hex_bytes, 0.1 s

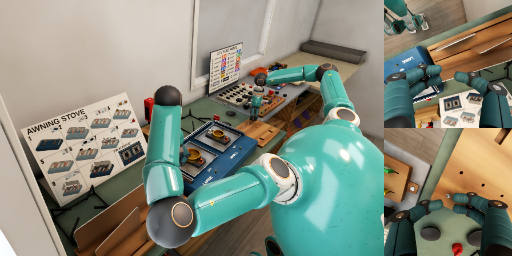R 381 721 1220, 0 100 1, -19 1 -98, 16, tips 0 -17 129, 12 16 130, -12 16 130. L -47 528 572, 0 100 0, -90 0 -43, 20, tips 0 19 129, 12 -18 131, -12 -18 131. Base. Camera 752, 3 55 83, 100 -5 0

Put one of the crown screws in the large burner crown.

80280C834800800800E0C800800800800800800800800800800800800800800800D65800800800800800800800800800800800800
